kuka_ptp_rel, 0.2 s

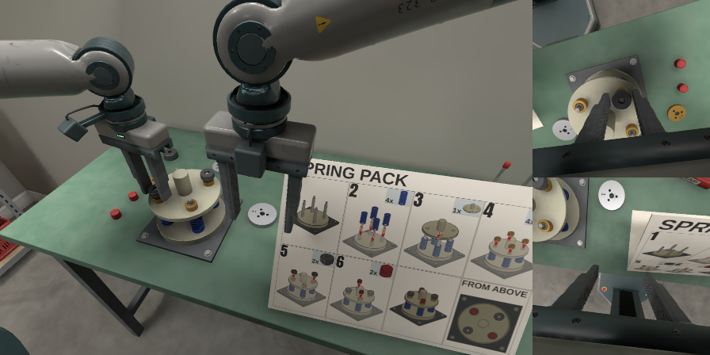R joints 127 1 -100 111 -57 70 -79, 386 113 207, 0 0 -100, 0 -100 0, 80. L joints -50 112 58 128 104 -86 -131, 444 373 137, 0 0 -100, 11 99 0, 40. Torso joints 642. Base. Head 17 41. Camera 135 28 525, 72 22 -66, 29 -96 0

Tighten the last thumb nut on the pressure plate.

R: PTP_REL {A1 -0.02, A2 -0.03, A3 -0.01, A4 -0.05, A5 0.00, A6 0.02, A7 -0.03}
L: PTP_REL {A1 0.00, A2 0.00, A3 -0.04, A4 -0.04, A5 -0.01, A6 0.02, A7 -0.05}
L: GRIP(46.1)
